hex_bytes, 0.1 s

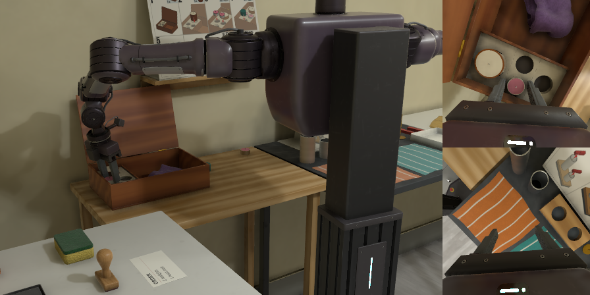R 518 463 1738, -21 98 1, 7 0 100, 81. L -348 557 1467, 13 98 16, 76 0 -65, 47. Camera 1426, 0 30 95, 100 1 0

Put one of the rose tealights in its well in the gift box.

80080080080080080043E800800800800800800911
